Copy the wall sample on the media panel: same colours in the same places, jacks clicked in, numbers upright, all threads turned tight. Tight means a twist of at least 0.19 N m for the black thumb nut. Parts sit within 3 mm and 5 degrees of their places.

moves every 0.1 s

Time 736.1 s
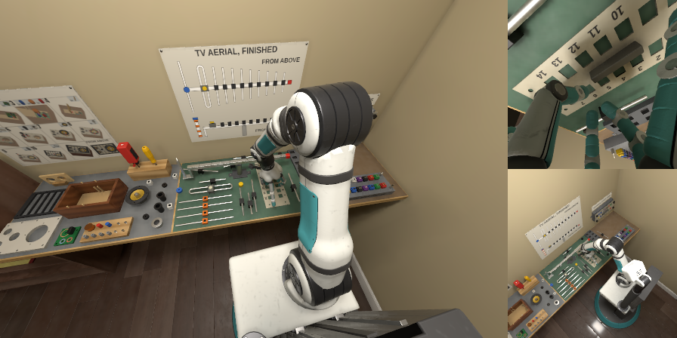C550 R527676372531595505593469518026t500479647i613463629m512517647r488517646l388463629e528540305

R497503505
R500500501
hold
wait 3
R502499499
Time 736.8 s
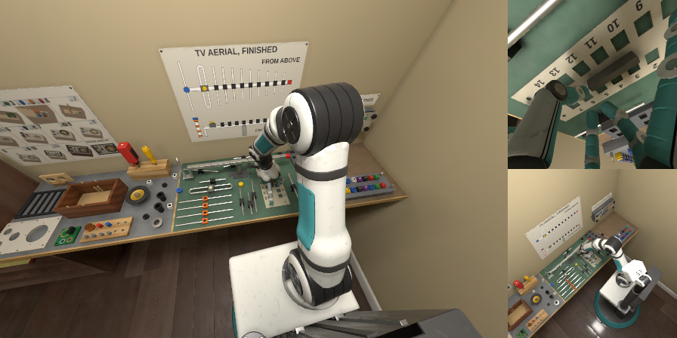C550 R526677373530595505593469518026t500479647i613463629m512517647r488517646l388463629e527541306

hold
R502499500
hold
hold
R500503502
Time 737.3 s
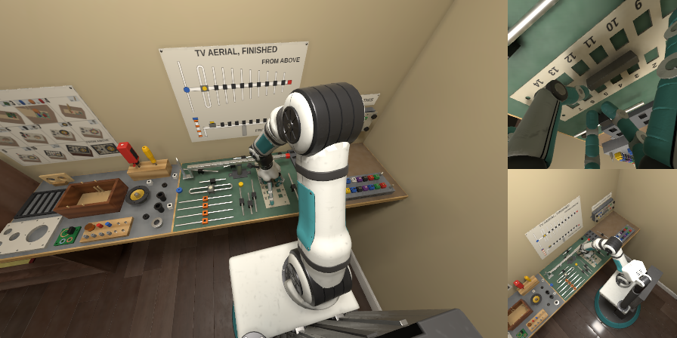C550 R526677374530595505593469518026t500479647i613463629m512517647r488517646l388463629e527541306

R498508504
R499514503
R500516501
R499511508
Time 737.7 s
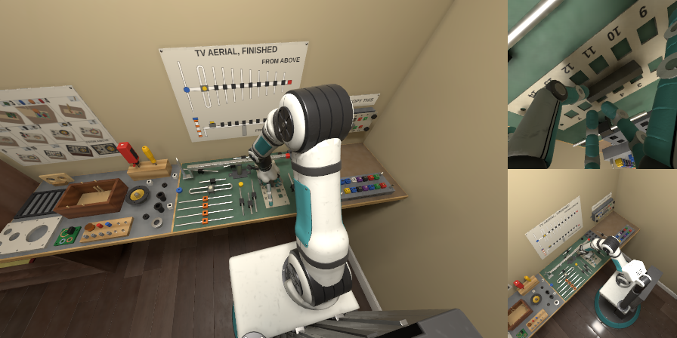C550 R525683375531595505593469518026t500479647i613463629m512517647r488517646l388463629e525544311

R498505515
R499502515
R500501512
R500501506501500500500
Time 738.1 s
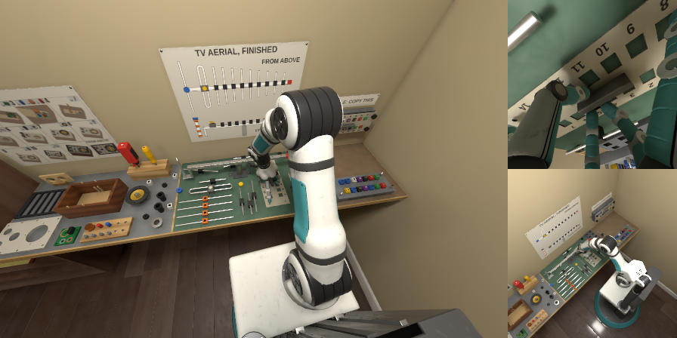C550 R524684381530595505593469518025t500481646i613463629m512517647r488517646l388463629e525547315

Rt500498501
Rt500497501
Rt500499501m499498500r501499500
Rt500503501m497496500r503496500
Rm497495500
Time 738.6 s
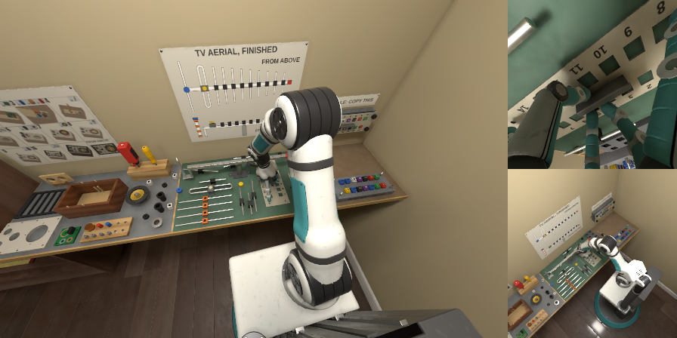C550 R524685382530595506593469517022t500482646i613463629m511516647r488516647l388463629e524547316

Rt500503501m496495500r503496500
Rt500504501m496495500r503496500
Rt500504500m499499499r500500499
Rt500500499m498497498r501498499
